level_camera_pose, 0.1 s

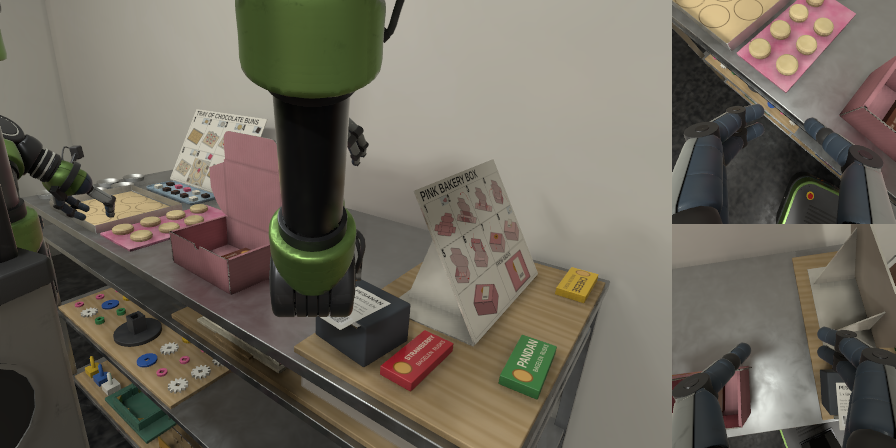R 11 165 836, 42 81 41, 72 -3 -69, 74, tips 0 -46 145, 12 44 146, -12 45 147. L -523 322 905, 5 79 61, 100 -1 -7, 44, tips 0 31 145, 12 -30 146, -12 -29 146. Base. Camera 463, 1 35 94, 100 -2 0
R503541459542581541572497431074t500500500i500500500m500500500 L369581476505579561600499493044t500500500i500500500m500500500 B500500500

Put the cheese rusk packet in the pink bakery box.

R524536456544579543571499430074 L369581476505579561600500493044t500501500
